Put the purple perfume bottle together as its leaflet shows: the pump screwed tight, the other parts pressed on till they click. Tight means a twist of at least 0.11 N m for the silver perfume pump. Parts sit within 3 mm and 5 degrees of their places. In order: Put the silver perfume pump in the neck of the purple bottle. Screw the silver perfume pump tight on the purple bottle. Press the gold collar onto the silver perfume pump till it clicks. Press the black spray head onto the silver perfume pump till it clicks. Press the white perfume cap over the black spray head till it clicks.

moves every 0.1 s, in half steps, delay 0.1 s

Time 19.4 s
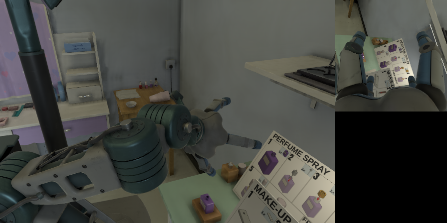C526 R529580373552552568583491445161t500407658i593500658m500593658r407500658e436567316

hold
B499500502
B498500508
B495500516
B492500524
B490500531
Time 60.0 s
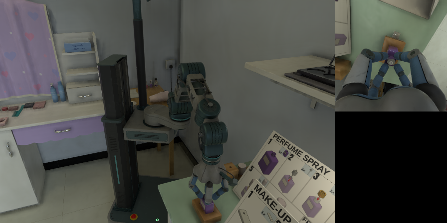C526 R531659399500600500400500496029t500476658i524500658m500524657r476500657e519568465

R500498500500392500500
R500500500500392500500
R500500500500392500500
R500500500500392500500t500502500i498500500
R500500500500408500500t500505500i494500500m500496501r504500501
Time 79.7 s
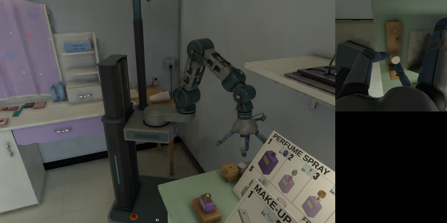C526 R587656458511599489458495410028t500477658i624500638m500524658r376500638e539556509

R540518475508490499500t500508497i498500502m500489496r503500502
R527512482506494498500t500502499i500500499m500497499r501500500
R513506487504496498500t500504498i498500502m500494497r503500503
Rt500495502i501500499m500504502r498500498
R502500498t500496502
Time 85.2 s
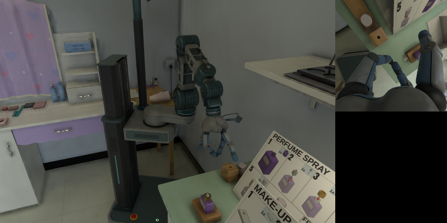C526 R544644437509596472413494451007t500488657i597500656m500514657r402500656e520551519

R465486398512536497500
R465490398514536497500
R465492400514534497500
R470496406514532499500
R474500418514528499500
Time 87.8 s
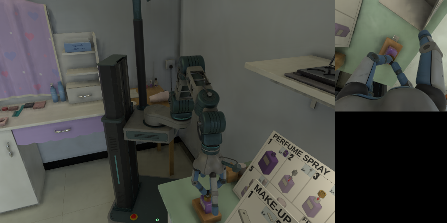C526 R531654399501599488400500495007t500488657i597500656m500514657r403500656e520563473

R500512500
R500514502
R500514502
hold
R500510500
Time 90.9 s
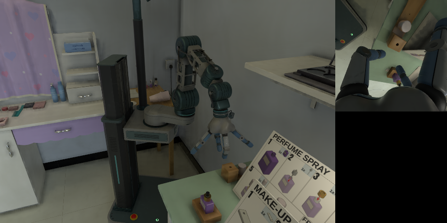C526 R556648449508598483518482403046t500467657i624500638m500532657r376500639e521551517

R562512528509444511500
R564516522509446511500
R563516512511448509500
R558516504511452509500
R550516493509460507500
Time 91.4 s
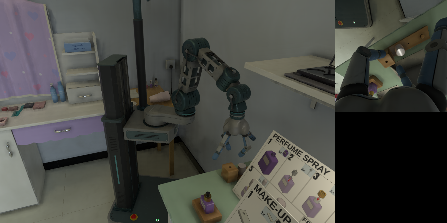C526 R572652454503600495563494422046t500467657i624500638m500532657r376500639e530553508

R541514485508468505500
R529510482506478504500
R519506483502486502500
R509504491
hold
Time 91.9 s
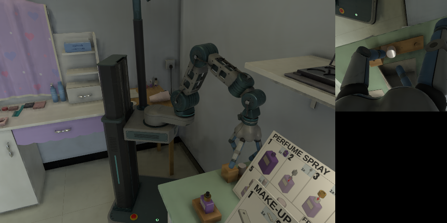C526 R579654451500600500576500435046t500467657i624500638m500532657r376500639e537557500

hold
hold
hold
R500514500502500500500
R500530500
R498546498
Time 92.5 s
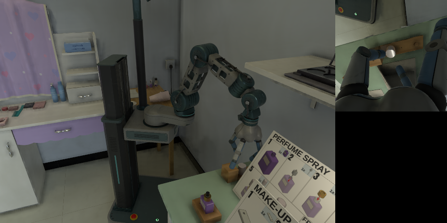C526 R579656451500600500576500435046t500467657i624500638m500532657r376500639e538558498

R498554500
R498550500
R500540500
R500526500
R500516500
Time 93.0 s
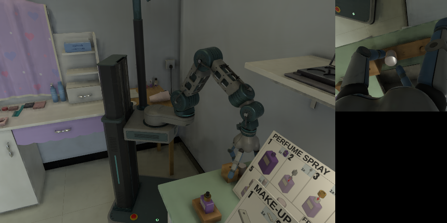C526 R579668451500600500576501435046t500467657i624500638m500532657r376500639e541561494

hold
hold
Rt500504500m500496500
hold
Rt500504500
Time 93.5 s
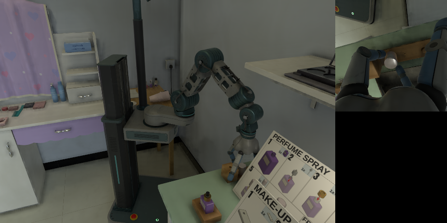C526 R579669451500600500576500435041t500470657i624500638m500530657r376500639e541561494

Rt500504500m500496500
Rt500504500m500496500
Rt500504500
Rt500502500m500496500
Rt500506497i499500501m500491496r501500501
Rt500513494i496500504m500480490r504500503
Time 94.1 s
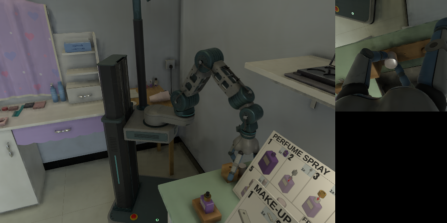C526 R579669451500600500576500435033t500474658i624500638m500526658r376500639e541561494

Rt500519490i493500506m500471484r507500506
Ri493500506
Ri493500506r507500505
Rt500517492i493500505r507500505
Ri493500505r507500505
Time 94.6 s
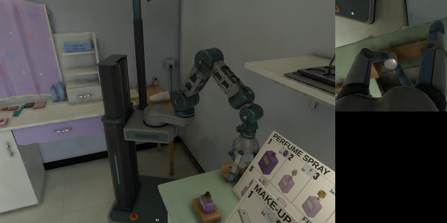C526 R579669451500600500576500435029t500476656i615500646m500525656r386500646e541561494

Ri494500504r507500505
Ri493500505r507500505
R500496500i494500504r507500504
R500488500r506500504
R500474502i500500499
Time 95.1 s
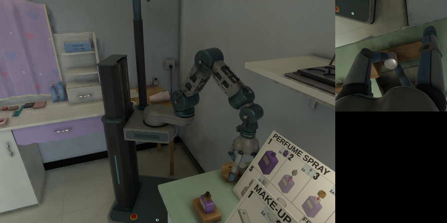C526 R579668451500600500576500435029t500476656i606500652m500525656r395500653e541560495

R498460504i500500499r504500502
R494444506i499500500r501500500
R487432511i494500503r499500499
R473436512498500498500i492500504r501500500
R456450507490498495500r503500501
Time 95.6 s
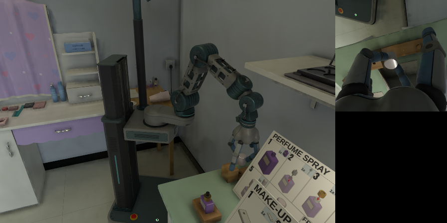C526 R576654453501600499576499435029t500476656i602500654m500525656r398500654e534555502

R441462488483498493500
R433466464481500491500m500472484r504500502
R432470444483500493500
R433472434486500495500
R437474430490500497500
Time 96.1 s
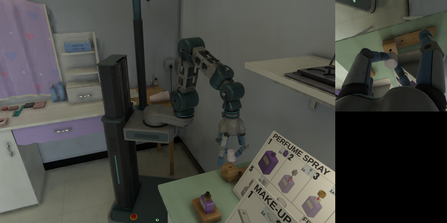C526 R560645442508598484576484437029t500476656i598500655m500525656r403500656e521551510

R441474426494502498500
R443474422498502502500
R446476419502500504500
R448478419506500506500
R450480417511502507500
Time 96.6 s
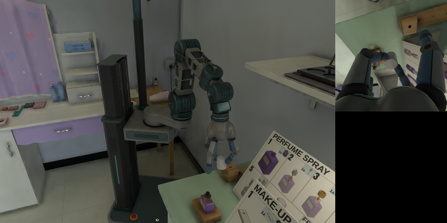C526 R545639422506599484576485437029t500476656i598500656m500525656r403500656e518552497

R452482419513502507500
R455484423514500505500
R459488433514500505500
R466496444512500505500
R477500457508500503500
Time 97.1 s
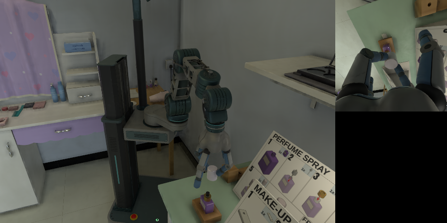C526 R533635403501600497577498436029t500476656i598500656m500525656r403500656e515559475

R484502471506502502500
R491502485
hold
hold
hold
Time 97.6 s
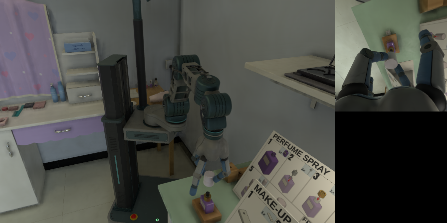C526 R531635399500600500576500435029t500476656i598500656m500525656r403500656e514561469

hold
R500514500
R502530500
R502546500
R500552500
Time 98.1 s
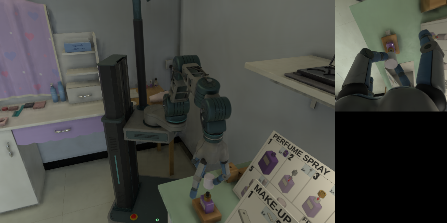C526 R531641399500600500576500435029t500476656i598500656m500525656r403500656e515562468

R498546500
R500536500
R500528500
R500526502
R500522500
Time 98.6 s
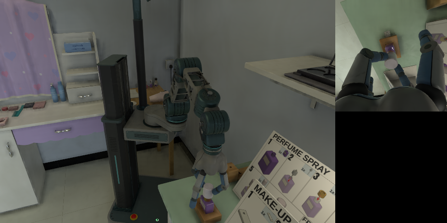C526 R531651399500600500576500435029t500476656i598500656m500525656r403500656e516564466

R500518500
R500516500
R500512500
R500510500
R500508500
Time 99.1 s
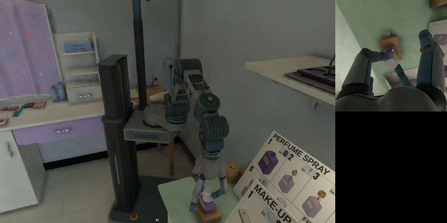C526 R531654399500600500576500435029t500476656i598500656m500524656r403500656e516564465

R500510500
R500512500
R500512500
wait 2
R500508500t500508496m500485493
R500506500t500501500m500501500
R500502500t500498500m500502500
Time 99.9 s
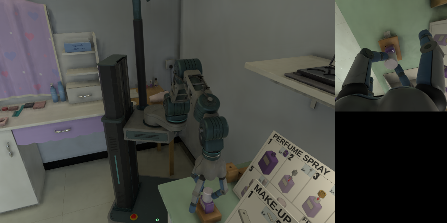C526 R531655399500600500576500435030t500475656i598500656m500525656r403500656e516565465

R500496500t500499500m500501500
R500480500t500497500m500502500
R500462502t500494500i503500498m500505500r497500498
R499446512492498499500t500490501i513500493m500510501r485500492
R498436524482498495500i518500489r482500489
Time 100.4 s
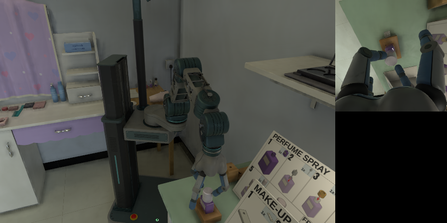C526 R531650400500600499576499435040t500470656i599500655m500529656r402500655e516564467

R495422542470500494500i516500490
R492416557459500493500i513500491r488500491
R490420561457500493500i509500493r489500492
R486430557461500491500i508500494r491500493
R477450538473500486500
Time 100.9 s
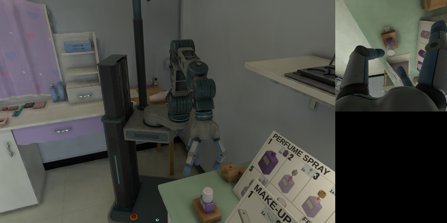C526 R529630411507594468576474440054t500464657i620500642m500536657r380500641e512552497

R469472520485498479500i503500497
R472488506495496480500
R482496501499496486500
R492498503
hold
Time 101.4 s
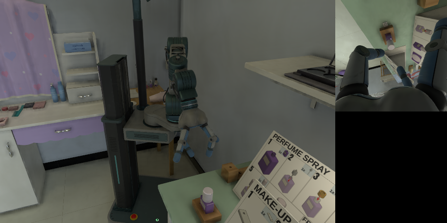C526 R524624415521588458572457445054t500464657i624500638m500537657r376500639e508551513

hold
hold
hold
hold
hold
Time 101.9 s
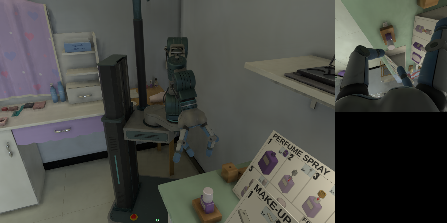C526 R524624415521588458572457445054t500464657i624500638m500537657r376500639e508551513

hold
hold
hold
hold
hold
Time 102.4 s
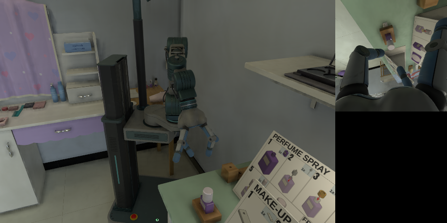C526 R524624415521588458572457445054t500464657i624500638m500537657r376500639e508551512

done
